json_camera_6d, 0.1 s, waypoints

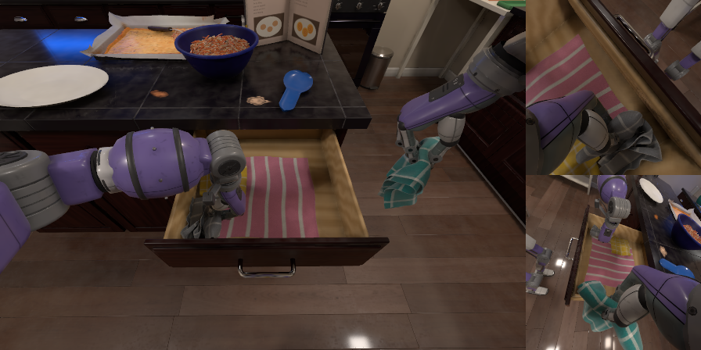R 272 -27 374, 30 71 64, -83 -13 54, 0, tips 21 35 125, 21 51 126, 3 47 124, -13 47 122. L -128 106 562, -68 46 57, -73 -42 -54, 0, tips 13 -41 123, 17 -56 126, 3 -54 124, -12 -49 121. Base. Head 0 52. Camera 1318, 0 -62 -78
{"right": {"position": [0.272, -0.027, 0.374], "rotation": [-0.465, 0.693, -0.551, -0.832, -0.130, 0.540], "gripper": 0.000, "thumb": [0.021, 0.035, 0.125], "index": [0.021, 0.051, 0.126], "middle": [0.003, 0.047, 0.124], "ring": [-0.013, 0.047, 0.122]}, "left": {"position": [-0.128, 0.106, 0.562], "rotation": [0.003, 0.783, -0.621, -0.732, -0.422, -0.535], "gripper": 0.000, "thumb": [0.013, -0.041, 0.123], "index": [0.017, -0.056, 0.126], "middle": [0.003, -0.054, 0.124], "ring": [-0.012, -0.049, 0.121]}, "base": [0.000, 0.000, 0.000], "head": [0.001, 0.899]}

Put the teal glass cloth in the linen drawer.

{"right": {"position": [0.272, -0.027, 0.375], "rotation": [-0.468, 0.691, -0.551, -0.832, -0.133, 0.539], "gripper": 0.000, "thumb": [0.019, 0.067, 0.111], "index": [0.019, 0.030, 0.116], "middle": [0.004, 0.040, 0.121], "ring": [-0.012, 0.047, 0.122]}, "left": {"position": [-0.120, 0.111, 0.568], "rotation": [0.001, 0.781, -0.625, -0.741, -0.419, -0.525], "gripper": 0.000, "thumb": [0.018, -0.065, 0.112], "index": [0.019, -0.038, 0.118], "middle": [0.005, -0.049, 0.121], "ring": [-0.012, -0.049, 0.121]}, "base": [0.000, 0.000, 0.000], "head": [-0.008, 0.896]}
